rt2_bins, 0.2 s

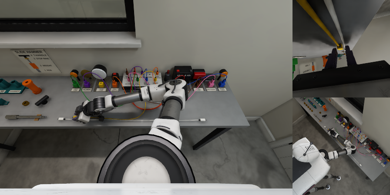R 547 402 822, 0 82 -58, -100 0 -1, 24. Base. Head 0 55. Camera 242 0 1444, 57 0 -82, 0 -100 0

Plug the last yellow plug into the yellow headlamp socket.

0 128 128 128 128 128 128 255 128 128 128 128 128
